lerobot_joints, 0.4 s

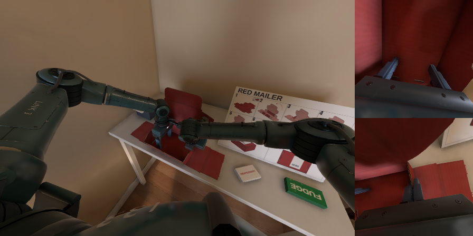R joints 82 4 -104 90 56 -82 107, 473 36 38, 43 -10 -89, -23 -97 0, 3. L joints 96 36 -122 93 94 -61 -51, 476 195 15, 0 0 -100, -97 26 0, 80. Torso joints 351. Base. Camera 107 22 509, 73 21 -65, 27 -96 0
{"right_j1.pos": 82.1, "right_j2.pos": 4.1, "right_j3.pos": -103.9, "right_j4.pos": 90.4, "right_j5.pos": 55.8, "right_j6.pos": -82.3, "right_j7.pos": 107.0, "right_grip.pos": 2, "left_j1.pos": 96.1, "left_j2.pos": 36.4, "left_j3.pos": -122.0, "left_j4.pos": 93.4, "left_j5.pos": 93.8, "left_j6.pos": -61.4, "left_j7.pos": -50.6, "left_grip.pos": 72, "t1.pos": 351.4, "forward.pos": 0.0, "left.pos": 0.0, "turn_left.pos": 0.0}

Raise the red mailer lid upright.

{"right_j1.pos": 81.3, "right_j2.pos": 3.9, "right_j3.pos": -104.2, "right_j4.pos": 89.9, "right_j5.pos": 55.7, "right_j6.pos": -81.6, "right_j7.pos": 106.8, "right_grip.pos": 4, "left_j1.pos": 97.2, "left_j2.pos": 36.7, "left_j3.pos": -123.0, "left_j4.pos": 94.2, "left_j5.pos": 94.5, "left_j6.pos": -60.8, "left_j7.pos": -50.0, "left_grip.pos": 72, "t1.pos": 351.7, "forward.pos": 0.0, "left.pos": 0.0, "turn_left.pos": 0.0}
